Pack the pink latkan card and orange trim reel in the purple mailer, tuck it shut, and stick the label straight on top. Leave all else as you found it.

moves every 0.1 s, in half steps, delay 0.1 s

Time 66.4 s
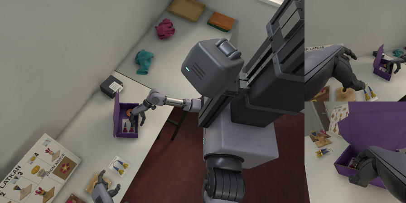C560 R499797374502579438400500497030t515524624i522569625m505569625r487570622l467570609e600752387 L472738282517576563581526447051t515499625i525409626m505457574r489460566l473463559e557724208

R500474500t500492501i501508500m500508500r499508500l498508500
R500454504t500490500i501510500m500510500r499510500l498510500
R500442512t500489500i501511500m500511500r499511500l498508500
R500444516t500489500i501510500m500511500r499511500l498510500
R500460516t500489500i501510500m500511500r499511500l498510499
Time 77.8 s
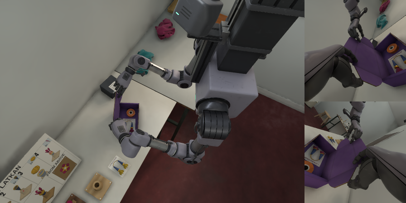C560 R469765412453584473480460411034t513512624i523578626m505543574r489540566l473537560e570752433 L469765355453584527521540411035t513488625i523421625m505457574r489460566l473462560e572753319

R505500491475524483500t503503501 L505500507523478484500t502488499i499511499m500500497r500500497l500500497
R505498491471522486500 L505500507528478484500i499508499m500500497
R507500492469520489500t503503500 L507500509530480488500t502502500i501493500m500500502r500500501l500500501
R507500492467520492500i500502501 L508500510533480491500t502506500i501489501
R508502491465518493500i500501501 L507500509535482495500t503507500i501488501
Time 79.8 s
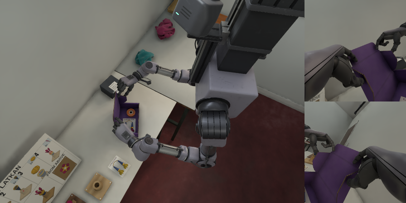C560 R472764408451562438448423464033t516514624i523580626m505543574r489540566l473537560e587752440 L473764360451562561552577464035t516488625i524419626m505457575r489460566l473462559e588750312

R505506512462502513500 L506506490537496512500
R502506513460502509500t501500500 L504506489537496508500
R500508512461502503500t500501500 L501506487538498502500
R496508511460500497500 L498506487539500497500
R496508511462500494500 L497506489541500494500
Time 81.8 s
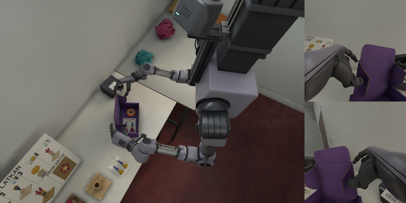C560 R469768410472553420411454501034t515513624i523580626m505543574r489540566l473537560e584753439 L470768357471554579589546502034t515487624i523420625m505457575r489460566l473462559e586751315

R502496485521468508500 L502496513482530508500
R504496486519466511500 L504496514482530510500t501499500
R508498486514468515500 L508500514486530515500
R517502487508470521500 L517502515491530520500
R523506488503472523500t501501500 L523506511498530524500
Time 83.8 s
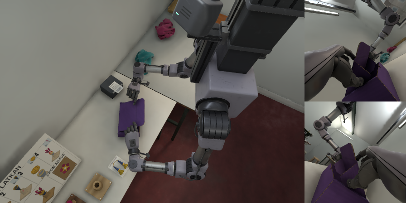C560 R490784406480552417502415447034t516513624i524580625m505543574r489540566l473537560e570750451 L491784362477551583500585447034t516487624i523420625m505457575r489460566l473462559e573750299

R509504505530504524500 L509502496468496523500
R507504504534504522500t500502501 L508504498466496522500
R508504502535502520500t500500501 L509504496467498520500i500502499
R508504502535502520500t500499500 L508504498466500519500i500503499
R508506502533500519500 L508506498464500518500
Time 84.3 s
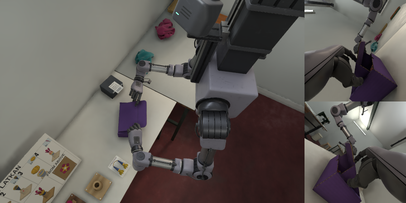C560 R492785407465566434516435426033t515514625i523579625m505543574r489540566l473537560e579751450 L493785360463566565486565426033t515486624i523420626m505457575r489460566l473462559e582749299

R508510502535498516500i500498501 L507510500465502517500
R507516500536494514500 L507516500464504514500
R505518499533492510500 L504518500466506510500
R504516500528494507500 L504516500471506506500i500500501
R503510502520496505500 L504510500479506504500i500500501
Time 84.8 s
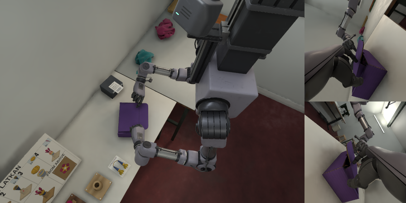C560 R493789408456577454527463411033t515513624i523579626m505543574r489540566l473537560e584752441 L494789359454577544477537410032t515486624i523422625m505457575r489460566l473462559e587750311

Ri500499499 Li500499500
R501502498 L502502501i500500499
hold
hold
Ri500501500
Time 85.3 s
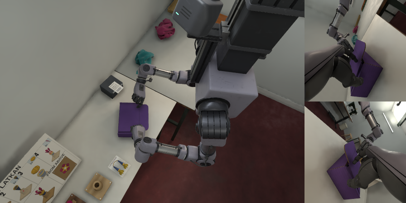C560 R494790409455580461529471409033t515513624i523578625m505543574r489540566l473537560e584753437 L495790359454580538474529408033t515486624i523421625m505457575r489460566l473462559e587751316

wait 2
Ri500501500
hold
Ri500501500
hold
Rt500501500i500499500 Lt500499500i500501500
R498494499498502499500t500505500i499496500 L498494499501498498500t500496500i500504500
R496486500497504498500t500508500i499492500 L496486500505496496500t500492500i499508500
R493472500491506495500t500510500i499490500 L491472499509492496500t500490500i499510500
R487458502488510493500t500511500i499489500 L485458498513490494500t500489500i499511500
R482446503485514489500t500501500i500498500 L479446500515488490500t500490500i499511500
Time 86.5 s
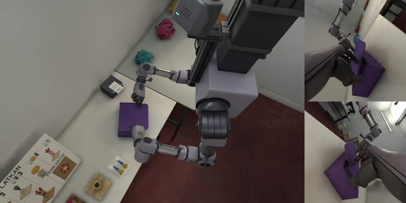C560 R493787409456580459526468409022t515521625i523572626m505543574r489540566l473537560e584753438 L494787359454580539477532408022t515479624i523428625m505457575r489460566l473462559e587751314

R478440501484516488500t501509498i499490498m500500498r500500498l500500499 L472442500516486489500t500490500i499511500
R479442500486518485500t502520494i499481493m500500497r500500497l500500497 L463446508514488485500t500492500i500504500
R484446500488518481500t503528490i498474489m500500497r500500497 L451456516511494481500t500497500i500504500
R489454498490518478500t499494502i500506503m500500502r500500502l500500501 L435474532510502476500
R497460498488518472500t499487504i501513505 L423490545510508471500t501492497i499511496m500500498r500500499l500500499
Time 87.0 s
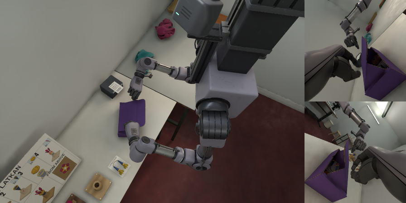C560 R489773409460580456508455411000t516541620i521551620m505543571r489540563l473537557e582752443 L486774360460580544491545411002t515466624i522441626m505457575r489460566l473462559e580752311

R501468498490518469500t499489504 L421504560509512468500t500498500i500501500m500500499r500500501l500500501
R505472499491518467500t500497501i500504501 L425514569508514467500t500495498i499505498m500500499r500500499l500500499
R508476498492518465500 L432526581506516466500t501489496i499510496m500500497r500500497l500500498
R511478497491518464500 L439536585503516467500t499503501i500497501m500500501r500500501l500500501
R513482498491520464500 L452546586501516466500t500502501i500498501m500499500r500500501l500499500
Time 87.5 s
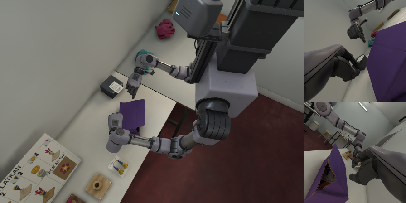C560 R490765408475586455481450416009t515530624i522564625m505543574r489540566l473537559e581752443 L468776376489584554495553416000t515459622i521449623m505457573r489460565l473462558e549750326

R515484497492518465500 L466554582500516468500t500504502i500494502m500500502r500500502l500500501
R518488497492518465500 L484552572501514470500
R517488498491518464500 L494544557502512473500
R516490500491518464500 L503528539502506480500t500501500
R514490499492518465500 L507518523503502488500
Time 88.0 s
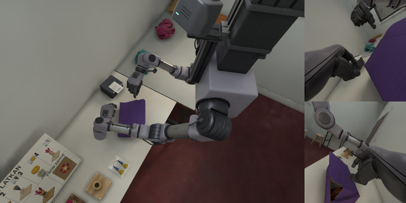C560 R494761407495587451452455425009t515530624i522564625m505543574r489540566l473537559e583752442 L461787396519581555499556417000t515464624i521443625m505457574r489460566l473462559e524738338

R513492498492518465500 L506508510501500494500
R514492496492518465500
R511492497492518465500
R511494497492518465500
R512500495492520465500
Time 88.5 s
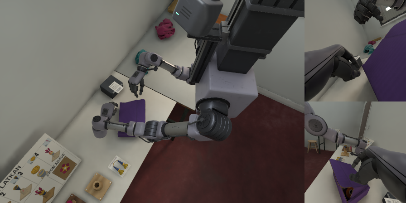C560 R498758407513582445429469437009t515530624i522564625m505543574r489540566l473537559e584752441 L462789399525579556502557418000t515464624i521443625m505457574r489460566l473462559e520735340

R510506494494520466500
R511512493492518465500
R511516493492518465500
R510514492495518469500
R510514492496516472500
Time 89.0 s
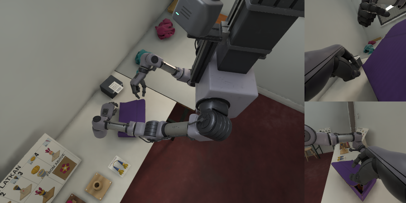C560 R502760405527572436413490452009t515530624i522564625m505543574r489540566l473537559e586753437 L462790399525579556502557418000t515464624i521443625m505457574r489460566l473462559e520735340

R506510494496510479500
R505508499496508486500
R503504499499504495500
hold
hold
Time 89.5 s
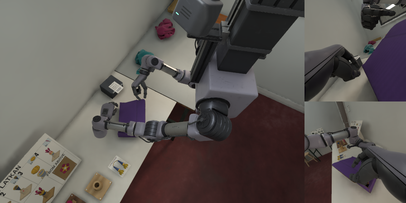C560 R504762404532565431408503461009t515530624i522564625m505543574r489540566l473537559e587753434 L462790399525579556502557418000t515464624i521443625m505457574r489460566l473462559e520735340

L500500500
hold
hold
R504508500 L503502499
R510516499 L507506500
R519528499 L512512500
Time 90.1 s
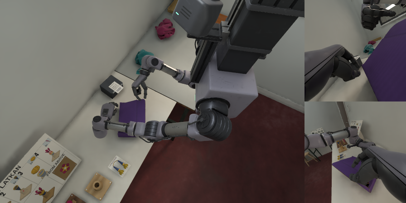C560 R504763404532566431408503461009t515530624i522564625m505543574r489540566l473537559e588753434 L462790399525579556502557418000t515464624i521443625m505457574r489460566l473462559e520735340

R522536499 L514514499500498500500
R522542501500498500500 L513512498
R525542501 L513510498
R522542501503500499500 L507508500
R523542500504502500500 L504508500
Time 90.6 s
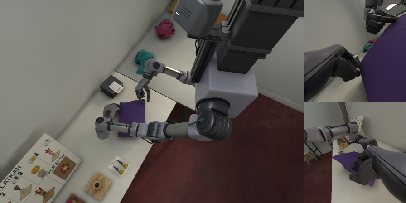C560 R510772404532565432408503460009t515530624i522564625m505543574r489540566l473537559e594752434 L465793399524579556502557418000t515464624i521443626m505457574r489460566l473462559e523737339

R522542499503502502500i500499500 L503510499
R523546500503502502500 L502510501
R518546501503504506500 L503510502
R516544500503504511500 Li500502499
R515546502503504515500i500499500 Li500503499
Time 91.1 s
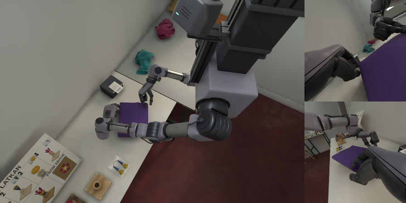C560 R514784404528568433407501462009t515530624i522563626m505543574r489540566l473537559e601750432 L465793398524579556502558418000t515464624i521441626m505457574r489460566l473462559e523737339

R513546501502506517500
R511542502500506523500 Lt500499500
R509536501499506530500 Lt501494499i500507498m500500499r500500499l500500499
R507532500497508533500 Lt501493498i499508497m500500497r500500497l500500498
R505530499497508537500 Ll500500497
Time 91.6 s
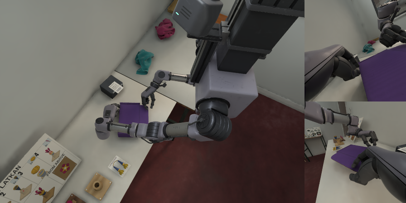C560 R516794404511572432408482466009t515530624i522563626m505543574r489540566l473537559e610748433 L465793399524579557502558418000t515461624i521442626m505457573r489460566l473462559e523737339

R503528499497510537500i500499500 Lm500500497r500500497
R501526498498512538500 L504508498m500500497r500500497l500500498
R498524499499514537500 Lm500500497l500499498
R495522497500516535500 L505508499r500499498
R488520497502518532500
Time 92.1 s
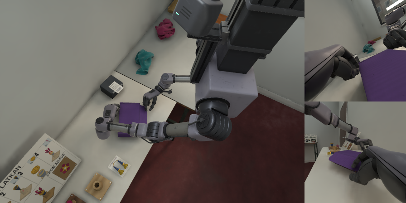C560 R515800403480569430416452476009t515530624i522563626m505543574r489540566l473537559e616745437 L465793399524579557502558419000t516458622i521442625m505457568r489460561l473462555e523737339

R480516498504518528500 L506508497
R478510499505514519500i500501500
R479506500503510511500
R486502501501506505500i500504501
R493498500500502500500i501506501
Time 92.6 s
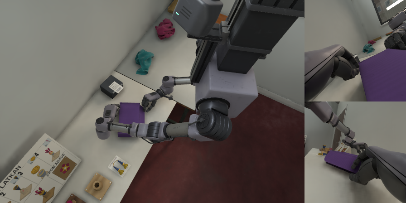C560 R511802403460565436423438484006t515530624i521558624m505543574r489540566l473537559e616745437 L466793399524579557502558419000t515457622i521442625m505457568r488459560l473461555e523737339

R502492501498496492500i501507502
R508484502496490484500i501508502
R512478503494484475500i501508502 L504510500
R511472502492480470500i501507501 L503510499
R502468501490478469500
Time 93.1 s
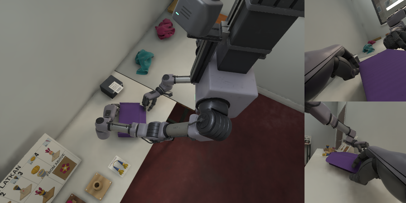C560 R513799403473568431418447480009t515530624i522564626m505543574r489540566l473537559e617745437 L466793399524579557502558419000t515458622i521443625m505457568r488459560l473461555e523737339

R495464501491478467500i500502501
R494470503493482473500i500498500
R495480501495488481500i500497500
R499490502497494489500i500497499
R500496500i500498499
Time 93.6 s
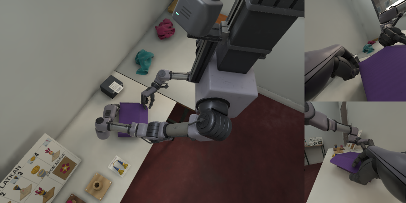C560 R513793403499566425412465470010t515530624i522565626m505543574r489540566l473537559e611747440 L465793399524579557502558419000t515458622i521443625m505457568r488459560l473461555e523737339

hold
Ri500499500
hold
R498504499499502506500
R495508497497504512500
R492502498496506519500 L505510499
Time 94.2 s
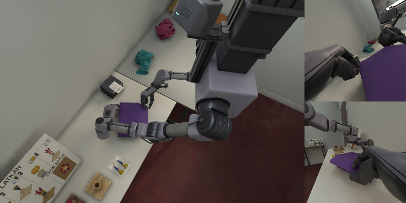C560 R513793403498566425412463470009t515530624i522563625m505543574r489540566l473537559e611747440 L465793399524579557502558419000t515458622i521443625m505457568r488459560l473461555e523737339

R487492499497508521500 L507510500
R487482499498506520500 L509510501
R487476499498506520500 L510510499498502499500
R487474499498506520500t499505499
R485474498498506520500
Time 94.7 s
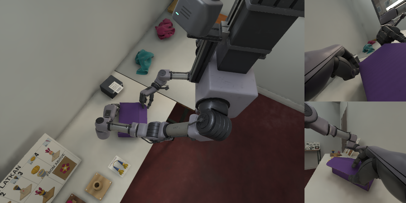C560 R509789403483562424418448476014t516524625i522563625m505543574r489540566l473537559e612747441 L465793399524579557502558419000t515458622i521443625m505457568r488459560l473461555e523737339

R483478497496508523500t500511498i500495499m500500499r500500499 L513510498
R483482497496510530500t500515496i499491497m500500497r500500497l500500498
R485488498496510535500t501519495i499489496 L513512498
R483492497496510535500m500500497r500500497l500500497
R481496496495510532500t501518495i499491497m500500497r500500497 Lr500500501
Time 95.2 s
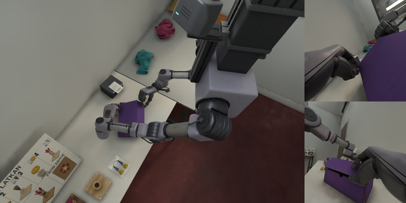C560 R505784403464553424432429483008t515527624i521557623m505543571r489540563l473537557e613746444 L465793399524579557502558419000t515458622i521443625m505457568r488459560l473461555e523737339

R484500495497510526500t501517495i499492497m500500497r500500497l500500498
R490502497502510508500t501513497i499495499m500500497r500500497l500500498 Lt500498499i499507498
R495504497508514491500t501506499i500500501m500500497r500501497l500500498 Lt500497499i499508497m500499499r500500499
R498504496510514483500t500501500i500503502m500500497l500501498 Lt500497499i499509497m500499498r500499498l500499499
R499504497510512483500t500500501i500504502m500500497r500501498l500501498 Lt501497499i499510497r500499498l500499498
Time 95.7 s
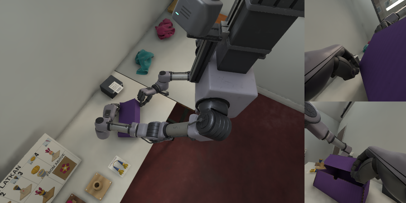C560 R502784403452551429437424488000t516539622i521550622m505544566r488541559l473537554e612746442 L465793399524579557502558419000t515456622i521444625m505456567r488459560l473461554e523737339

Rt500496501i501507502m500501499r500501499l500501499 Lt501496499i499511496m500500498r500499498
Rt500493502i501512504m500500506r500499506l500499505 Lt501495498i499512495m500500498r500499498l500500498
Rt499492501i501515504r500499506 Lt499510503i500499501m500501508r500502507l501502506
R501500498i501516504m500500506r500499506l500499505 Lm500501509r500503507
Ri501514503m500500505r500499504l500500503 Lr500502507
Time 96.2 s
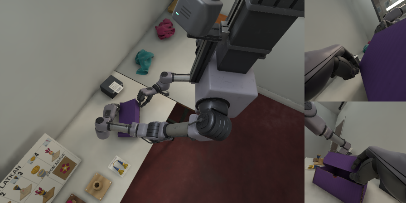C560 R502785403452557433432428488005t515531624i521558624m505543570r489541563l473537557e615746438 L465793399524579557502558419000t515459623i521443625m505457570r489459562l473462556e523737339

Ri501512502m500500503 Lt500503501l500500502
hold
Li500503499
Ri500506501
R500502500501502498500i500505501 Li500504499
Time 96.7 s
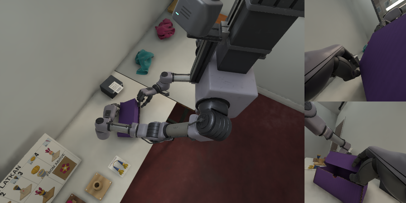C560 R502785402452556433432428488011t515529624i522566626m505543574r489540566l473537560e615746438 L466793398524579557502558419001t515464624i522440626m505457574r489460566l473463559e523737339

R501506498504504493500i500504501
R502510497506508485500i500503501
R504516498508510479500i500502501 Li499505499
R506524497509512477500i500501500
R508528498507510481500i500501500
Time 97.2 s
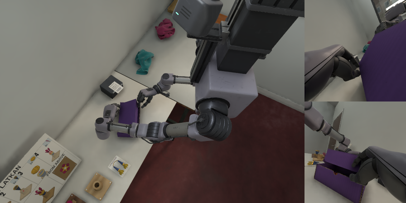C560 R502787402455564438424436489011t515529624i522566626m505543574r489540566l473537560e617745432 L466793398524579557502558419000t515464624i521441626m505457574r489460566l473463559e523737339

R512530500505506487500i500501500 Li499506498
R507524500502502492500i500499500
Rm500501501
Ri500498500
R500500500500500500500i500498500m500501502 L500500500500500500500i500506498
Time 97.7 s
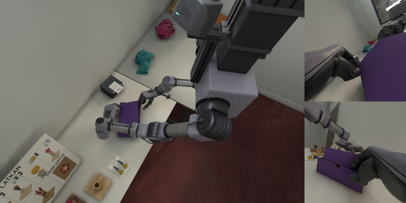C560 R505792402457569441420441490010t515529624i522566626m505543573r489540566l473537560e618744426 L466793399524579557502558419000t515464624i521442626m505457574r489460566l473463559e523737339

Rm500502502 Lt501500500
Ri500499500 Li499506498
R498500499m500501501
hold
Li500503499
R499504497499498497500 L507508500t502498500i500502499
R499510497500498496500 L513514498498502499500t502498499
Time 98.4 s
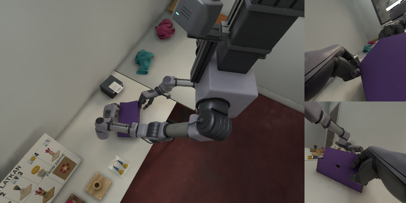C560 R505792402457569441420441490009t515529624i522563626m505544574r489540566l473537560e619744426 L465792399524579557502558419000t515465625i521445625m505457574r489460566l473463559e523737339

R504508498500498496500 L513516498
R513502498 L508516498497502498500i500502499
R515488497498492492500 L505512499
R514474499496484486500 L504508500
R505458503495478481500m500499499 L503504502
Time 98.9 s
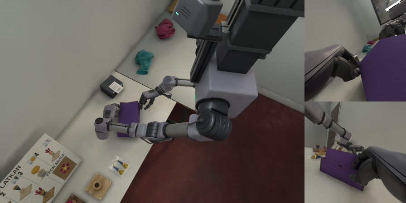C560 R507791402462570439418445488010t515529624i522563626m505544575r489540566l473537560e619743426 L465793398525579556502558418000t515463624i521442625m505457574r489460566l473463559e522737339

R501452503493474477500 L502500501
R492450502491472476500 L497492501t501500501
R485452503493472477500 L493478500t500500501i500502500
R480456502493476480500 L488468500t499501500i500499501
R481466501496482484500 L488466500i500497501
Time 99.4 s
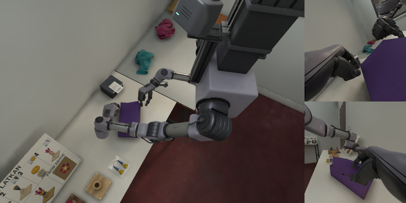C560 R506779402491570430413460471009t515529624i522563626m505543574r489540566l473537560e612747432 L465790398525579556502557418000t516464625i521446624m505457574r489460566l473463559e523737340

R488480500497488489500 L493478500
L497490501
R500498500
hold
hold
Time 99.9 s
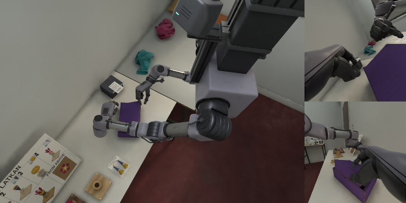C560 R505776402500570428413465466009t515529624i522563626m505543574r489540566l473537560e605749436 L463786398525579556501557418000t515464624i521443625m505457574r489460566l473463559e523737340

R490500497 L499496490
R479498492 L500488477
R462494485 L500478456
R450492482500502500500 L499468442
R444496481 L498464432
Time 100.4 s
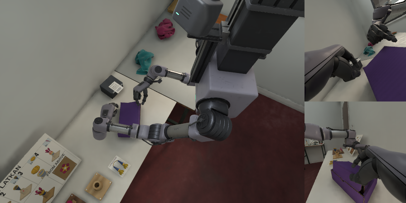C560 R500775400500569428413465466009t515529624i522563626m505543574r489540566l473537560e601750433 L464783393525579556502557418000t515464624i521443625m505457574r489460566l473463559e525739337

R447502483500502500500 L499462430
R465516489 L501464431
R481530496 L500464433
R498540499 L499470442
R507542500 L501478459
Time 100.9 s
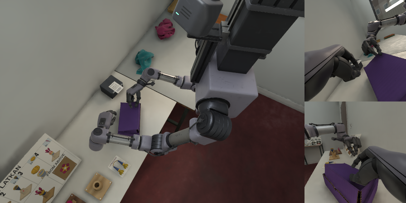C560 R490779397499569428412465467008t515530624i522563626m505543574r489540566l473537560e590752427 L463773375525579555501557418000t515464624i521443625m505457574r489460566l473463559e528742325

R513542501t500499501 L500488479
R515540502
R512534500 L500500500
R507528500500502500500t499496501
R504520500
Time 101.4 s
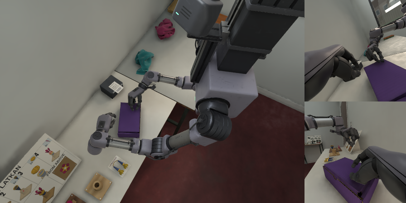C560 R493788397499569428412465467006t516533624i522563626m505543574r489540566l473537560e592752428 L463771371525579556502557418000t515464624i521443625m505457574r489460566l473463559e528742320

R503514499t499495501
Rt499494501 L500500500
hold
hold
R500494500t498495501
R502484501
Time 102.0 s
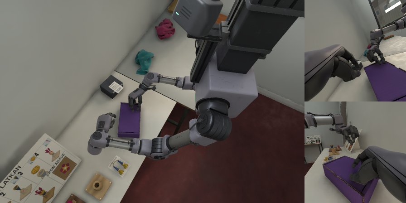C560 R493790397498569428412465468008t516530624i522563626m505543574r489540566l473537560e592752428 L463771371525579556502557418000t515464624i521443625m505457574r489460566l473463559e528742320

R500476500
R500470500t501502500
R498472499t501503499
R500478500t501503499
R500488500
